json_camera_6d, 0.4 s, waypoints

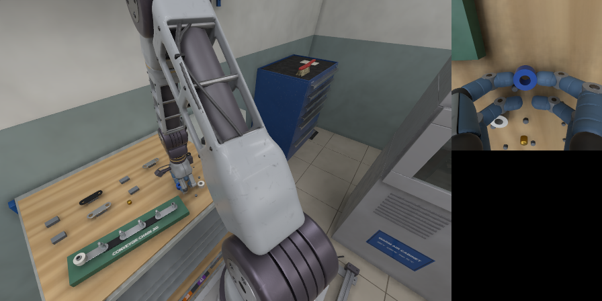R -171 143 752, 0 76 65, -61 -52 60, 24, tips 18 -21 129, 18 19 129, -18 14 127, -18 -14 127. Base. Camera 604, 0 -76 -65
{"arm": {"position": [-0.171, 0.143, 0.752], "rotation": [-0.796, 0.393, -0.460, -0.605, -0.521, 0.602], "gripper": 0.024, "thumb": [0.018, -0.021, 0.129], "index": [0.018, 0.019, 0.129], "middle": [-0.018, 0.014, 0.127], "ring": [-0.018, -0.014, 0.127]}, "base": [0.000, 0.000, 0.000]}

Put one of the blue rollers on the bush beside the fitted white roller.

{"arm": {"position": [-0.175, 0.120, 0.725], "rotation": [-0.796, 0.393, -0.460, -0.606, -0.521, 0.602], "gripper": 0.008, "thumb": [0.018, -0.013, 0.127], "index": [0.018, 0.007, 0.125], "middle": [-0.018, 0.007, 0.126], "ring": [-0.018, -0.007, 0.126]}, "base": [0.000, 0.000, 0.000]}
